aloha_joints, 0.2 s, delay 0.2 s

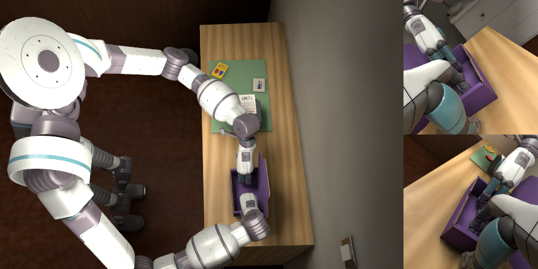R joints 51 39 -30 91 76 -82 -67, 686 -237 830, 9 -6 -99, 0 100 -6, 32, tips 21 32 153, 30 85 155, 6 84 154. L joints 66 24 -59 89 72 -66 -43, 681 -61 825, 8 0 -100, 0 100 0, 37, tips 21 -31 153, 30 -93 154, 6 -85 154. Torso joints 504. Base. Camera 537 -596 2393, -2 42 -91, 100 -2 -3
[1.151, 0.427, -1.025, 1.560, 1.248, -1.151, -0.756, 0.31, 0.021, -0.031, 0.153, 0.030, -0.093, 0.154, 0.006, -0.085, 0.154, 0.891, 0.672, -0.529, 1.586, 1.325, -1.438, -1.167, 0.27, 0.021, 0.032, 0.153, 0.030, 0.085, 0.155, 0.006, 0.084, 0.154, 0.504, 0.000, 0.000, 0.000]

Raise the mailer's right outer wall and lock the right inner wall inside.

[1.201, 0.466, -0.984, 1.634, 1.306, -1.249, -0.680, 0.27, 0.021, -0.031, 0.153, 0.030, -0.088, 0.155, 0.006, -0.084, 0.154, 0.927, 0.708, -0.479, 1.600, 1.445, -1.533, -1.147, 0.25, 0.022, 0.032, 0.153, 0.030, 0.084, 0.155, 0.006, 0.084, 0.154, 0.504, 0.000, 0.000, 0.000]
